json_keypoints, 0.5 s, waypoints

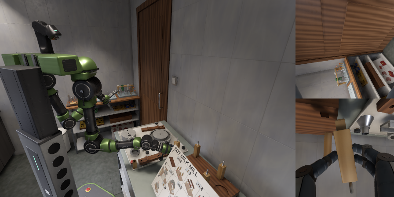R 364 -661 125, 77 -37 -52, 37 92 -9, 23, tips 0 -19 144, 12 21 146, -12 22 146. L 598 57 281, 90 -28 -33, -30 14 -94, 126, tips 0 103 127, 12 -102 129, -12 -102 129. Base. Camera -405 -867 805, 82 45 -36, 48 -88 -1
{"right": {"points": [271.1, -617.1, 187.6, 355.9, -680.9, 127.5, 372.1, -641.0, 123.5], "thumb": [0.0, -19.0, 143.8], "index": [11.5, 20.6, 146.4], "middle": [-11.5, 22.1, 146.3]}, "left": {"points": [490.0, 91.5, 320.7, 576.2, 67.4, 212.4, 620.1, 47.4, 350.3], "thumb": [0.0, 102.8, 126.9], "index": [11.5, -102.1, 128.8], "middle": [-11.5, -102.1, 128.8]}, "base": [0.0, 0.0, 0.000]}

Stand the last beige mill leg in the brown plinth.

{"right": {"points": [254.0, -648.3, 151.7, 343.2, -720.0, 113.0, 358.7, -696.1, 115.1], "thumb": [0.0, 8.0, 131.3], "index": [11.5, -4.4, 135.4], "middle": [-11.5, -3.9, 135.3]}, "left": {"points": [489.6, 92.1, 320.8, 575.8, 67.9, 212.6, 619.7, 48.0, 350.5], "thumb": [0.0, 102.8, 127.1], "index": [11.5, -102.4, 128.6], "middle": [-11.5, -102.4, 128.6]}, "base": [0.0, 0.0, -0.001]}
